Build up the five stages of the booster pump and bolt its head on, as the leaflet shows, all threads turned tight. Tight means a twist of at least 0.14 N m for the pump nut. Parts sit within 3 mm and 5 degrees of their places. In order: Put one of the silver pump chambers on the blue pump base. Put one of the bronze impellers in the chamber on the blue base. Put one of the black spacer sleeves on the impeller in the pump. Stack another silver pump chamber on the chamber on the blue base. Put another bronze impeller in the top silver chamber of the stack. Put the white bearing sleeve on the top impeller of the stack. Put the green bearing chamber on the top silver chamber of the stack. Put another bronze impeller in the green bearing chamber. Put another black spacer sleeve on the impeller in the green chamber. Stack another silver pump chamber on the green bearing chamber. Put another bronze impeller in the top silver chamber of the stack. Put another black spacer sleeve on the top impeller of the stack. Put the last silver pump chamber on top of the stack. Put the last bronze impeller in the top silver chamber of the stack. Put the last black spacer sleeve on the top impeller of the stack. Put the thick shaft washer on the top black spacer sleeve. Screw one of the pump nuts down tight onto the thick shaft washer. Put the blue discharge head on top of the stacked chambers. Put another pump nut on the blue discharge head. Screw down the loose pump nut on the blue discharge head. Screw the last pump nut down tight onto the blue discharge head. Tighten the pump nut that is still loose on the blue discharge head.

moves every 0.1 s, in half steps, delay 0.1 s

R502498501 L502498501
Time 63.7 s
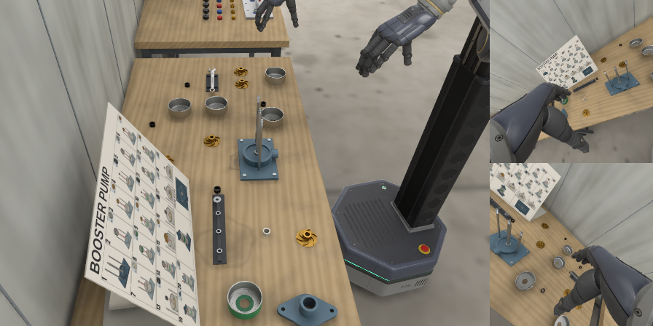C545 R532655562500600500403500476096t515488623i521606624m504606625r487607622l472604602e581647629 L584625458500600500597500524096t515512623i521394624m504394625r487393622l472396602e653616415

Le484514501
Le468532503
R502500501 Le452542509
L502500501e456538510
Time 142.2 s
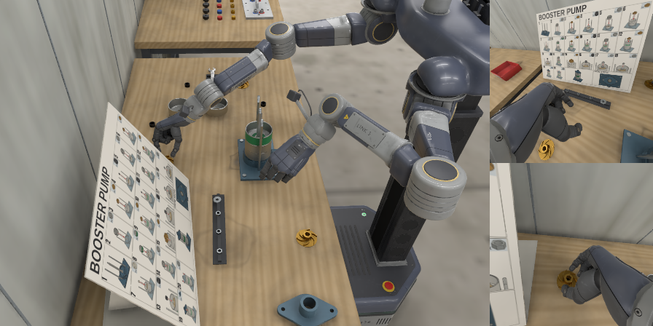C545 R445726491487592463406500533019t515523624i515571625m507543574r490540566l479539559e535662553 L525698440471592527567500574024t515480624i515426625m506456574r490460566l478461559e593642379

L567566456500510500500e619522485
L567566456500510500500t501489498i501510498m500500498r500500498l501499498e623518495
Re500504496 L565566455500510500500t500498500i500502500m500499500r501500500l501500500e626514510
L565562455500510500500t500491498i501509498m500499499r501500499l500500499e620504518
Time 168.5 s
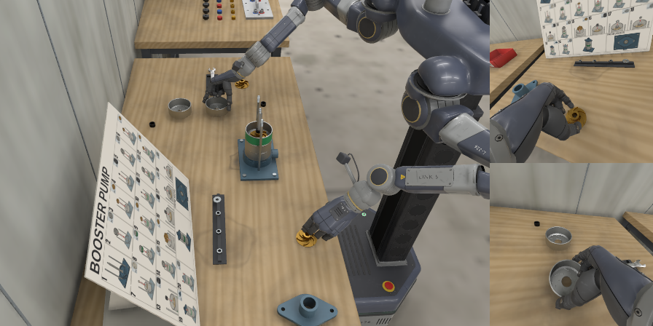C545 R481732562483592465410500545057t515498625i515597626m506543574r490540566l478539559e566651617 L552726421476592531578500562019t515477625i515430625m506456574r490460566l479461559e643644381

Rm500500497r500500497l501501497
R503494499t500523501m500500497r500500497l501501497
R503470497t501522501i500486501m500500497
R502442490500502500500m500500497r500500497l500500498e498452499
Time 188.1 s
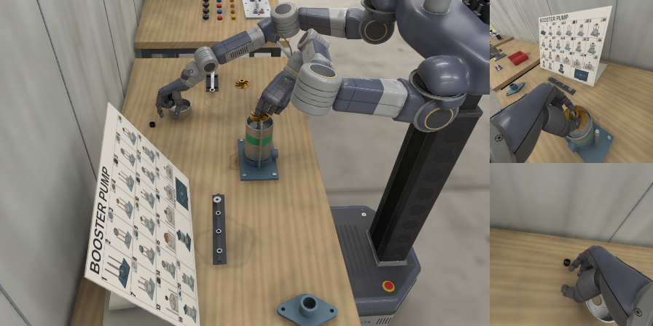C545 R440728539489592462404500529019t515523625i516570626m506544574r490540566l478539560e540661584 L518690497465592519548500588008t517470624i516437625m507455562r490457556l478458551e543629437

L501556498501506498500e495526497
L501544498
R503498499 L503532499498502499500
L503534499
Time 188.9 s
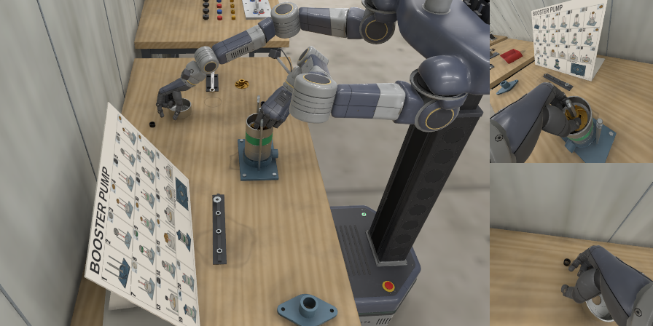C545 R440728539489592462404500529019t515523625i516570626m506544574r490540566l478539560e540661584 L518701497465592520551501586008t517470624i516437625m507455562r490457556l478458551e542635437

hold
L500516500t499494499i500505499
L502510501t500499500i500500501
L502506501t500502500i500498500
L503496499t500503500i500497500
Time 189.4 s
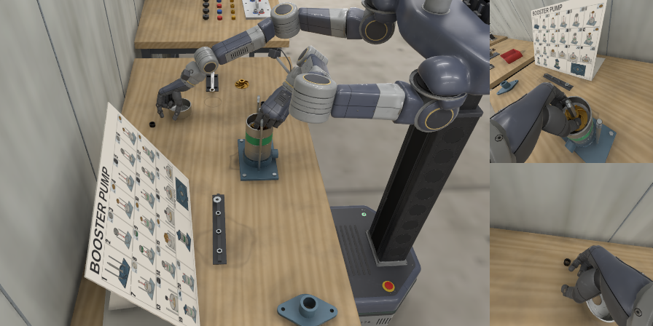C545 R440728539489592462404500529019t515523625i516570626m506544574r490540566l478539560e540661584 L518701497466592520551501586009t517470625i516437626m507455562r490457556l478458551e542635437

L503470499t500504500i500495500e504480495
L502436501t500504500i500495500m500501503r500501502l500501501e509462491
L503412499t499503500m500501507r500503503l500500503e513454486
L496406498500502500500t498503500i499497500m500501509r500502506l500501504e516454485
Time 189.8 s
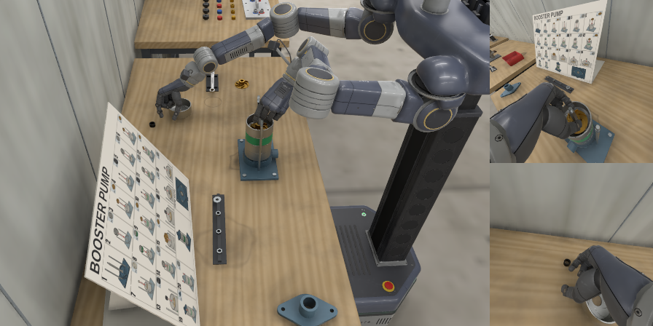C545 R440728539489592462404500529019t515523625i516570626m506544574r490540566l478539560e540661584 L518692497467592520551500586016t517475625i516432625m507456564r490458557l478459551e543631437

L466432497496512498500t498503500i499497500r500501504l501503504e515466478
L435470492492522494500m499500505l501502505e512484470
L427504477490528493500r500499504e510500463
L435526464489532495500e511512452
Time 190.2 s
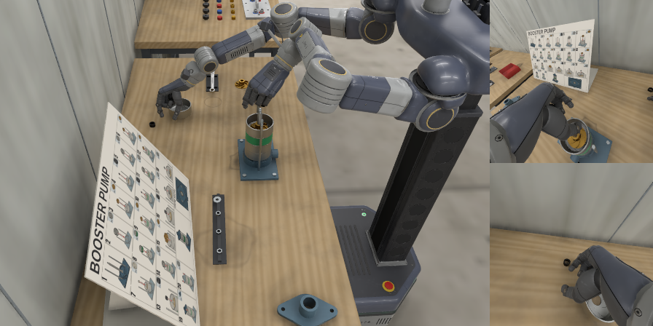C545 R440728539489592462404500529019t515523625i516570626m506544574r490540566l478539560e540660584 L508680496472594519561502580020t515478625i515428625m506457572r490460562l478461557e546623432

L455548449487534494500m500500501r500500502l500500502e514520440
L472564436488534492500r500500502e519522434
L481570432488534492500
L482572430488534492500r500501501
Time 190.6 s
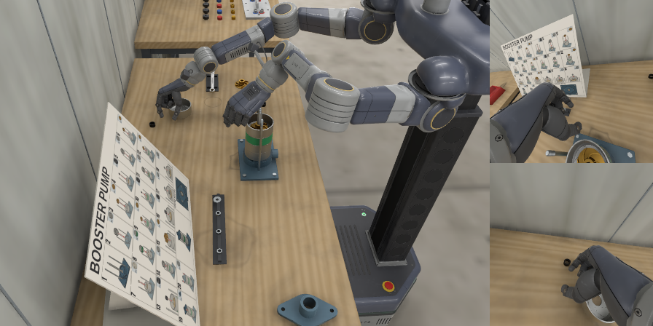C545 R440728539489592462404500529019t515523625i516570626m506544574r490540566l478539560e540661584 L499692484482597516579504561021t515478625i515428626m506457574r490459565l478461559e549626420

L482572430487534494500e529528438
L482570430487534494500e529524447
L481570432488534492500e529524452
L481570432488534492500e525526461
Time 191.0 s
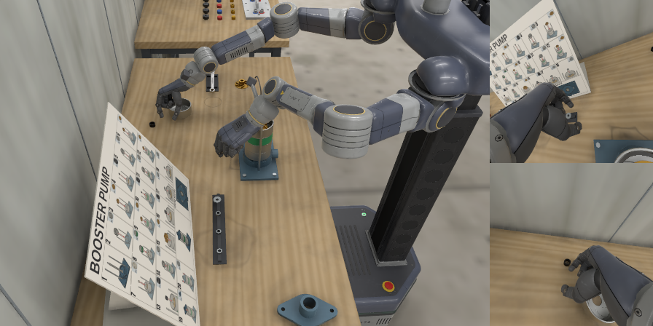C545 R440728539489592462404500529019t515523625i516570626m506544574r490540566l478539560e540661584 L495708468492599510592504538021t515478625i515428626m506457574r490460566l478461560e556632407

L480568434487532494500e522524466
L481564436489532495500e519524473
L485552447492526494500e513520482
L491538463493518497500e507512490
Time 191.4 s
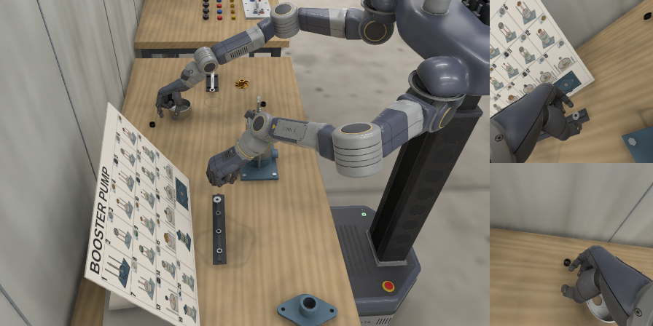C545 R440728539489592462404500529019t515523625i516570626m506544574r490540566l478539560e540661584 L490723454499600503599501514021t515478625i515428626m506457574r490460566l478461560e561637399

L498520481496510498500
hold
hold
hold
hold
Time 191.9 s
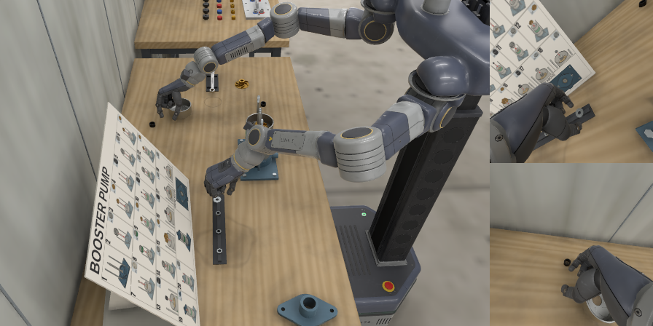C545 R440728539489592462404500529019t515523625i516570626m506544574r490540566l478539560e540661584 L489727450500600500600500508021t515478625i515428626m506457574r490460566l478461560e562639398

hold
L501498503
hold
hold
L502500501
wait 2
B504500500
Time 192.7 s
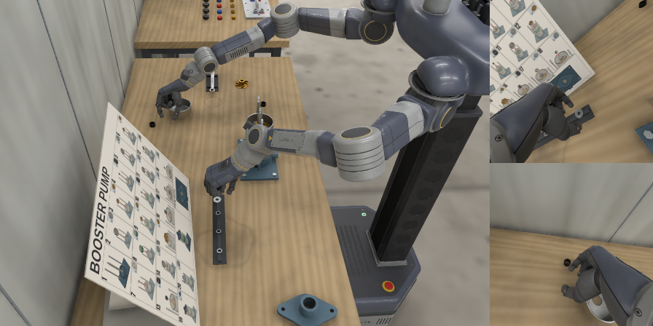C545 R440728539489592462404500529019t515523625i516570626m506544574r490540566l478539560e540661584 L489727450500600501600500508021t515478625i515428626m506457574r490460566l478461560e562639398

B513500500
B524500500
B529500500
B525500500
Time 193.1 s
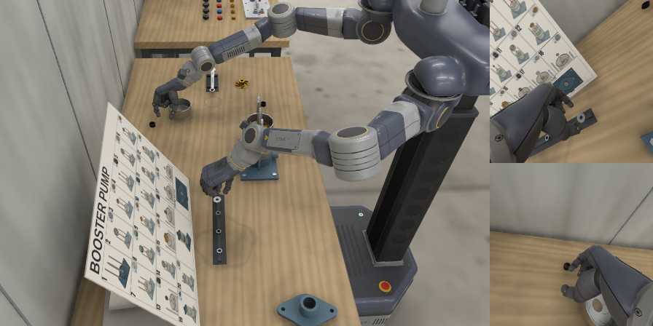C545 R436727538488592462404500529019t515523625i516570626m506544574r490540566l478539560e535661583 L485726450500600500600500508021t515478625i515428626m506457574r490460566l478461560e556639398

B514500500
hold
hold
hold
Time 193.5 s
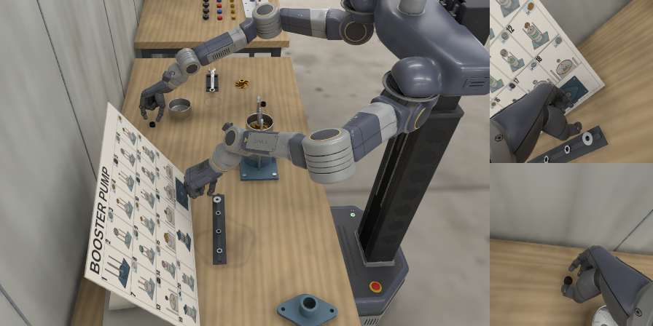C545 R426729538489592462404501529019t515523625i516570626m506544574r490540566l478539560e528660584 L476728450501600501600499508021t515478625i515428626m506457574r490460566l478461560e549639397

hold
hold
hold
hold
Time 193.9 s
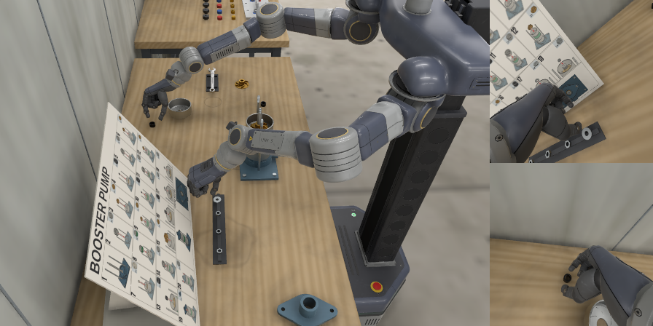C545 R428728538489592462404500529019t515523625i516570626m506544574r490540566l478539560e528661583 L477727450500600500600500508021t515478625i515428626m506457574r490460566l478461560e549639398

hold
hold
hold
hold
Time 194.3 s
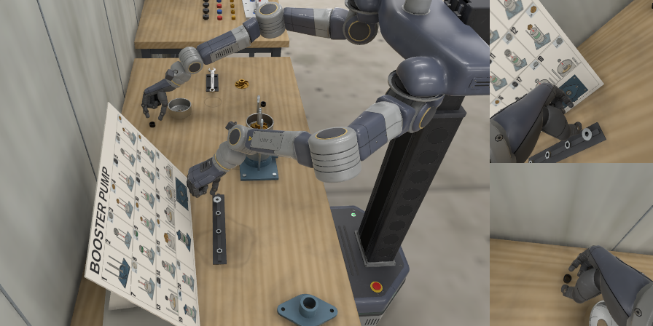C545 R428728538489592462404500529019t515523625i516570626m506544574r490540566l478539560e528661583 L477727450500600500600500508021t515478625i515428626m506457574r490460566l478461560e549639397

hold
hold
hold
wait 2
R504498502
